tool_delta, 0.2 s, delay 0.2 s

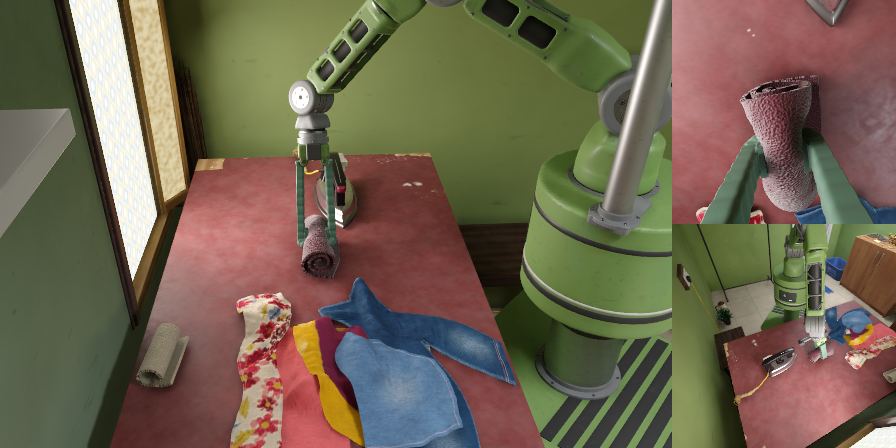R -49 803 1204, 2 94 -34, 100 -1 5, 36. Camera 1638, 0 54 84, 100 1 0

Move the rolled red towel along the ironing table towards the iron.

R504482513501500500499
